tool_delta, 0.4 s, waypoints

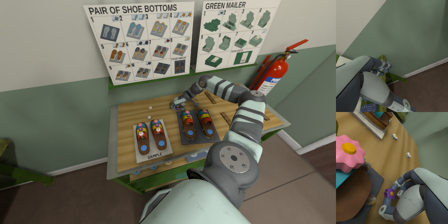R 65 567 511, -1 100 1, -100 -1 6, 8, tips 14 24 90, 15 53 91, 5 37 58, -9 34 52. L -529 347 -16, 0 100 0, 66 0 -75, 81, tips 13 10 103, 18 -89 104, 3 -89 105, -11 -90 102. Base. Head -41 49. Camera 1453, 0 76 65, 100 0 0

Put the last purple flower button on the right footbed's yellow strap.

R500496487500500500492t501503499i500496499m500500498r500500497 L500500500500500500500
